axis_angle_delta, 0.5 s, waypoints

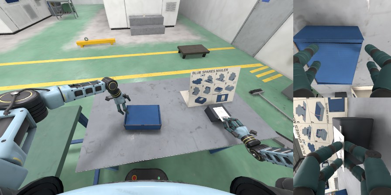R 446 -561 78, 96 14 -26, -26 -3 -97, 0, tips 19 -6 131, 19 8 132, -19 8 132, -19 -6 132. L 523 144 131, 0 -25 -97, 100 1 0, 81, tips 19 48 131, 19 -49 131, -19 -51 131, -19 58 131. Base. Head 0 50. Camera 130 -2 702, 64 0 -77, 0 -100 0

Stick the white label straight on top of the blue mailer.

right position: 1.5 0.2 2.7; thumb: 0.0 1.2 -0.7; index: 0.0 -1.9 -1.1; middle: 0.0 -1.9 -1.1; ring: 0.0 2.2 -1.2
left position: 0.0 0.0 0.0; rotation: 0.64 -0.67 0.38 0.1; gripper: 6.1; thumb: 0.0 -1.0 0.0; index: 0.0 1.0 0.0; middle: 0.0 0.9 0.0; ring: 0.0 0.1 0.0
base: -0.1 0.0 0.0
